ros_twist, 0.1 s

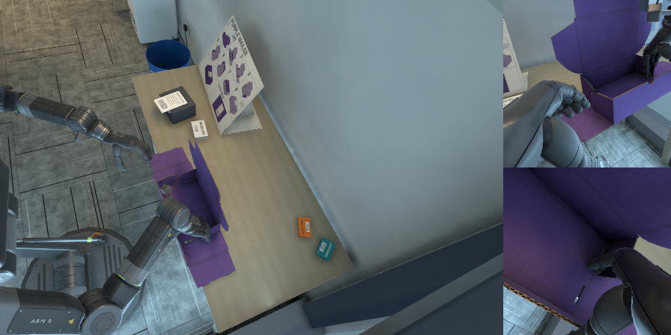R 493 -102 817, -33 -15 -93, 93 10 -35, 96, tips 15 -9 123, 21 104 125, 4 107 125, -12 109 122, -28 104 102. L 372 182 871, 18 -56 -81, -96 10 -28, 72, tips 15 -3 124, 21 -90 125, 4 -90 125, -12 -91 121, -27 -92 108. Base. Camera 460 -434 1862, 27 44 -86, 94 -30 14

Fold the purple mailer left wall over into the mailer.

right_twist: {linear: {x: 0.000, y: 0.000, z: 0.000}, angular: {x: 0.00, y: 0.00, z: 0.00}}
right_gripper: {position: 0.096}
right_thumb: {thumb_x: 0.000, thumb_y: 0.000, thumb_z: 0.000}
right_index: {index_x: 0.000, index_y: 0.000, index_z: 0.000}
right_middle: {middle_x: 0.000, middle_y: 0.000, middle_z: 0.000}
right_ring: {ring_x: 0.000, ring_y: 0.000, ring_z: 0.000}
right_little: {little_x: 0.000, little_y: 0.000, little_z: 0.000}
left_twist: {linear: {x: -0.042, y: 0.050, z: -0.050}, angular: {x: -0.49, y: 0.18, z: -0.20}}
left_gripper: {position: 0.072}
left_thumb: {thumb_x: 0.000, thumb_y: 0.000, thumb_z: 0.000}
left_index: {index_x: 0.000, index_y: 0.000, index_z: 0.000}
left_middle: {middle_x: 0.000, middle_y: 0.000, middle_z: 0.000}
left_ring: {ring_x: 0.000, ring_y: 0.000, ring_z: 0.000}
left_little: {little_x: 0.000, little_y: 0.000, little_z: 0.000}
cmd_vel: {linear: {x: 0.000, y: 0.000}, angular: {z: 0.00}}
